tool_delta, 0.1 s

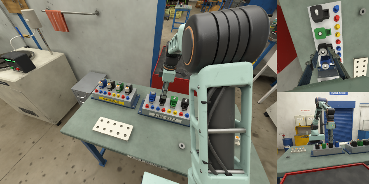R 163 492 507, 0 100 0, -18 0 -98, 41. Base. Head 17 44. Camera 639, 0 69 72, 100 0 0

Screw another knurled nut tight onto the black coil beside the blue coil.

R500500500499500445500 B500500500
